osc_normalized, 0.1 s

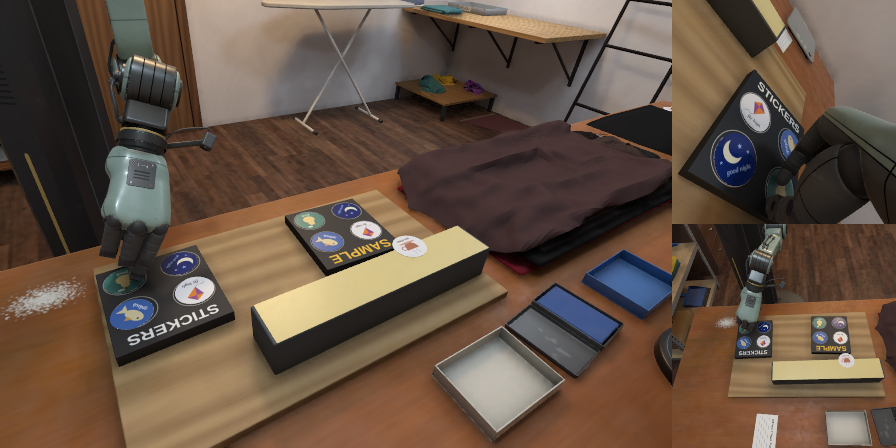R 177 -411 52, -36 -12 -92, 33 -94 0, 4, tips 20 39 148, 21 72 149, 8 52 82, -13 49 73. Base. Camera 430 -871 457, 7 81 -58, 100 -5 6

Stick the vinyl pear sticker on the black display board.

[-0.004, 0.010, 0.002, 0.000, 0.000, 0.000, 0.75, 0.000, 0.000, 0.000, 0.005, 0.010, 0.004, 0.000, 0.000, 0.000, 0.000, -0.002, 0.010, 0.000, 0.000, 0.000]
